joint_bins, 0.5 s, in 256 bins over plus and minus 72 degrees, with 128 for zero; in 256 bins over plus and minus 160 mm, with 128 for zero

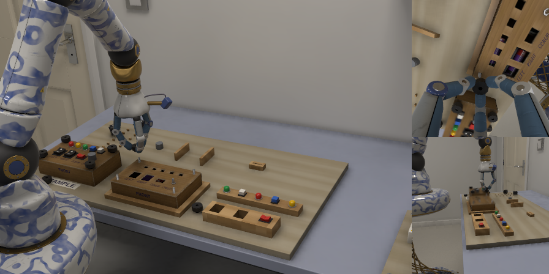R joints 29 22 33 119 -17 44 -156, 449 -3 116, 0 0 -100, -99 15 0, 20, tips 0 -17 146, 15 9 146, -16 9 146. Torso joints 534. Base. Camera -592 -832 766, 77 46 -44, 48 -87 -7

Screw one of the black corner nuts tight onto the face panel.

124 131 125 131 122 121 133 9 128 128 128 128 128 128 128 128 128 128 128 128 128
